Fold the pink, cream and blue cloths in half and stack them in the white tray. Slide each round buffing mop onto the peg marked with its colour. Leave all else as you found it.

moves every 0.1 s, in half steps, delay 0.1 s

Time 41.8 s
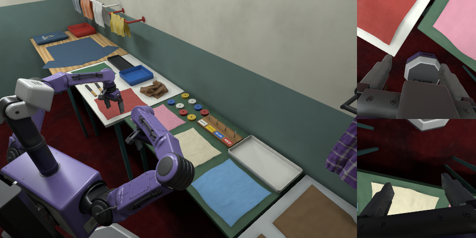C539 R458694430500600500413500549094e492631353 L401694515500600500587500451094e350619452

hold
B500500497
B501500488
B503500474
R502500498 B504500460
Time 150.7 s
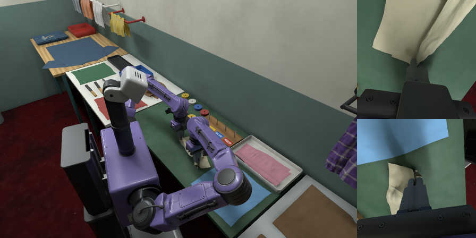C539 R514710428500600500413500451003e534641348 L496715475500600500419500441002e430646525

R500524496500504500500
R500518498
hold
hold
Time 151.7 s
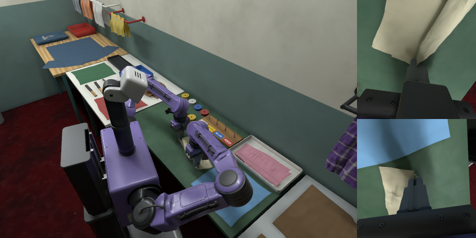C539 R514714428500600500412500452003e535644348 L496715475500600500419500441002e430645525

R493490495 L491490495
R491486495 L491486495
R492484497 L491484495
R494480497 L496480496
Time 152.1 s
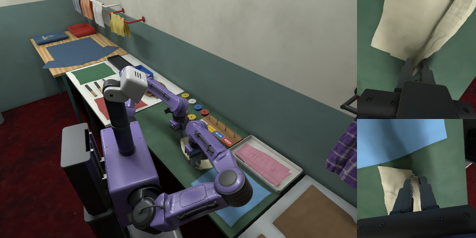C539 R513713427500600500412500452018e535643347 L494714474500600500419500441018e429645525

R498474498 L498470498
R500464496500500500503 L502460500500500500503
R506452499500502500500 L510450501500502500500
R514446500500504500509e489482491 L520446502500506500511
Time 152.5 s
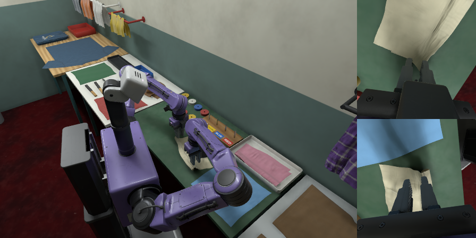C539 R513708427500600500412500452021e534641346 L494709474500600500419500441021e428644524

R527450503500508500500e493488493 L537450506500514500500
R539462508500510500508 L550460510500522500508e531484490
R550482510500512500500 L558478516500528500500
R552504512500514500500 L563496519500530500500
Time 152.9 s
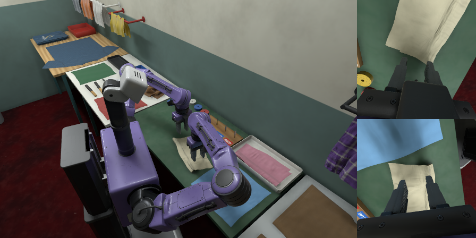C539 R516701427500600500410500456037e532638345 L499702475500600500415500447037e430640522

R550524512500514500500 L561516519500530500500
R542540511500514500500 L556532518500530500500
R533546508500514500500 L544542513500528500500
R523548505500512500500 L533548510500526498500
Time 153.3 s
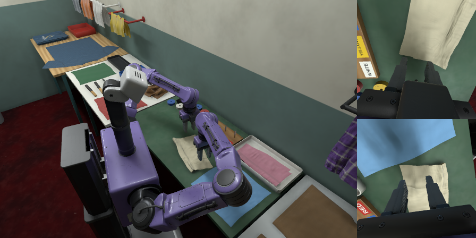C539 R524704429499600500407499462037e533640346 L509704478499600500408499461037e437640522

R515544504 L521546506500518498500
R508540503e511520507 L513542505
R504534502500502498500e511520505 L508534501
R502528500 L504528502
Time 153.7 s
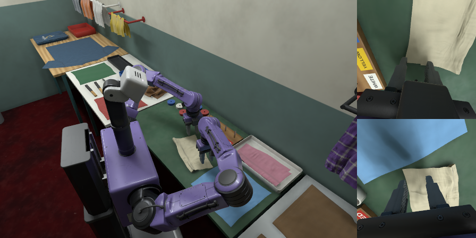C539 R526711430499600500406499466037e535643347 L512711479500600500405500470037e441643522

R500520500 L502522500
R500512500 L500514500
L500508500
hold
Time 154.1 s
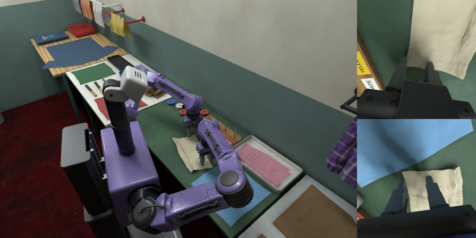C539 R526714430500600500406500467037e536645348 L513714479500600500405500470037e443644523

hold
hold
R500506500 L500504500500500502500
R500510500 L500510500
R502518500 L500518500498500504500
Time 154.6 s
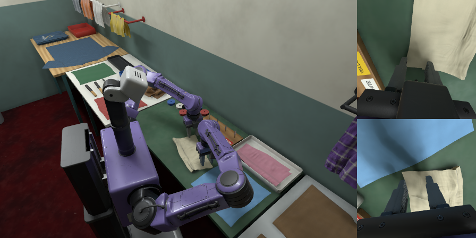C539 R526715430500600500406500467037e536645348 L513715479500600500405500470037e443644523

R502524500 L500522500499500506500e512512503
R502526500 L500524500
R500524500 L500522500
R500520500 L500520500
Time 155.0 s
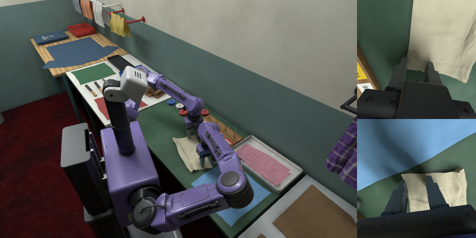C539 R527718430500600500406500467037e536646348 L513718479497600499405497470037e444645523

R502516500 L500516500
R502512500 L500512500
R500508500
hold
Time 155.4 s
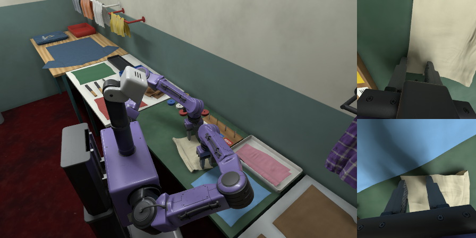C539 R527721430500600500406500467037e537648349 L513720479497600499405497470037e445646523

hold
R500504500500500500495 L500504500498500502495
hold
hold
hold
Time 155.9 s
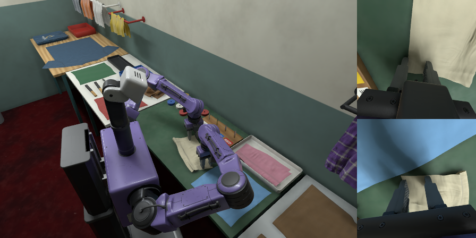C539 R527721430500600500406500467033e537648349 L513720479497600499405497470032e445646523

hold
R502504502500500500493 L500504500500500500493
hold
hold
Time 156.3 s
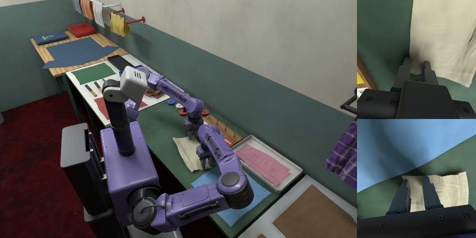C539 R527721430500600500406500467026e537648349 L513720479497600499405497470026e445647523

hold
R502504500500500500494 L500502500500500502494
hold
R500504500500500500492 L498502500500500502492
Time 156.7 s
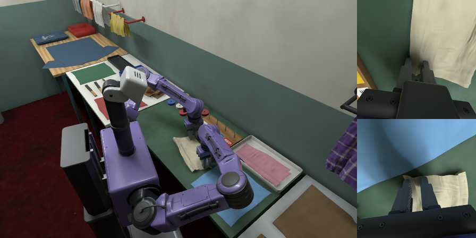C539 R527721430500600500406500467021e537648349 L513720479497600499405497470020e445647523

hold
hold
R500504500500500500494 L500502500500500500495
hold
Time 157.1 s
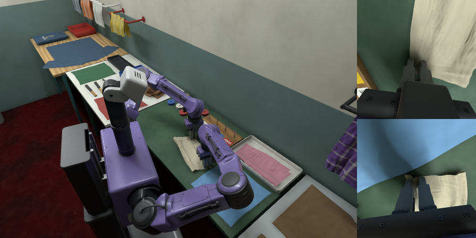C539 R527721430500600500406500467014e537648349 L513720479497600499405497470013e446646523

hold
hold
R500504500500500500495
hold
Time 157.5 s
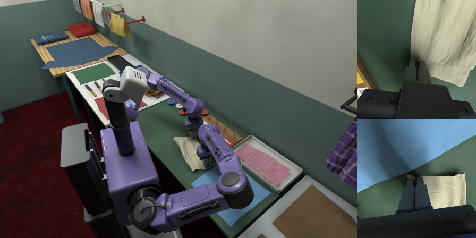C539 R527721430500600500406500467006e537648349 L513720479497600499405497470007e446646523

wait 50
R498502500 L498500500
R498498500 L498498498
R496492498 L496492498
R494486499 L494484499
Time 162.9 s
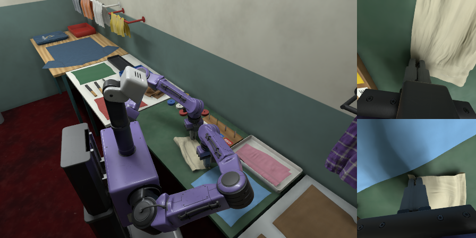C539 R527721430500600500406500467002e537648349 L513720479497600499405497470006e445646523

R492476497 L492476499500502500495
R492468497 L492468497
R490460497e493482493 L490460497500500500500
R490452497e491480493 L488452497500498498500
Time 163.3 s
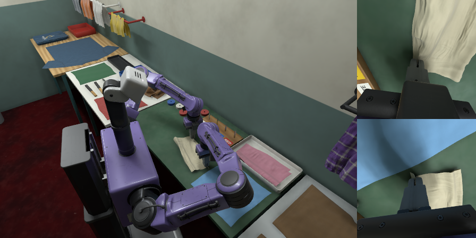C539 R526718430500600500406500467002e536646348 L512717479497600499405497470002e444645523

R488444497500500498500e489476489 L485444496502498496500
R488436497502500496500 L485438496502498496500
R488430497 L483432496502498496500
R488428497502498496500 L485428496502498496500
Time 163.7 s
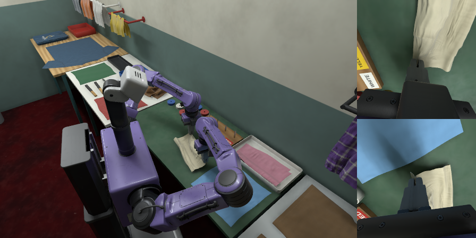C539 R524709429501600501406501467002e534642347 L509708478499600500405499470002e440643523

R490426499502498496500 L485426496501498494500
R492424499502498496500e479466492 L488426497503498494500e473484495
R496424498501498494500e479468492 L490426497503498494500
R496424500e479470494 L490426499503496494500
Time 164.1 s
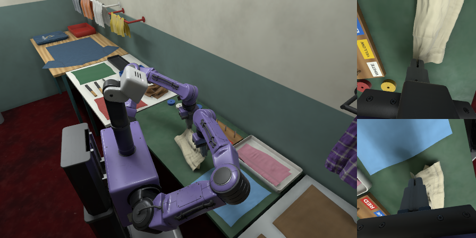C539 R522697429503600502406504466002e531636345 L507697478502600501405502469002e435640522

R500424500501498494500e477470495 L492426499
R500424502 L494424499501496494500
R502424502502498496500 L494424499501498494500e487484489
R504424504502500496500 L498424498501498494500e491488493
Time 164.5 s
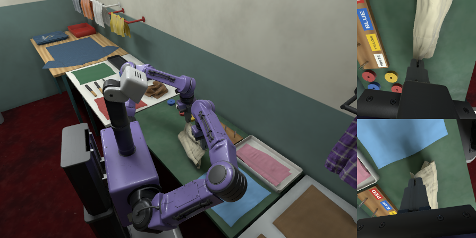C539 R522686429506600502406506465002e528632344 L506686478505600502406505467002e432637520

R506426503502500496500 L498424500503498494500e495488493
R508424503501500494500 L502424502e501488492
R510426503501498494500 L502426502503498494500e503490492
R511428505501498494500 L504428502e505486489
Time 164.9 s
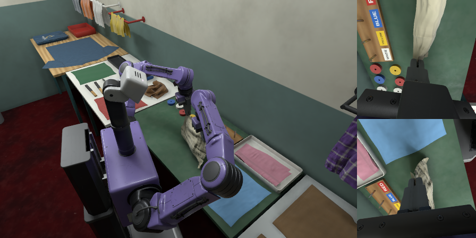C539 R523674430509600503407509465002e524627344 L506674478508600503406509466002e431635519

R511434505502498496500 L506434503501496494500e505484487
R513440507502498496500 L508440503e507486489
R513448505 L510448503502498496500e511490491
R513456505502500496500 L510454503502498496500e513492492
